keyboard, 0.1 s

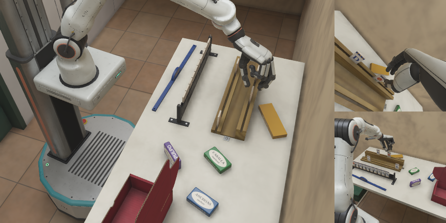R 313 971 982, -1 94 -35, 95 -10 -29, 28, tips 21 42 177, 34 91 178, 9 91 178, -14 57 93, -30 55 85. Base. Camera 1118, -2 75 66, 100 2 0

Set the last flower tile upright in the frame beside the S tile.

> f4 s1 x5 thumb 0 2 0 index 0 -2 0 middle 0 -3 0
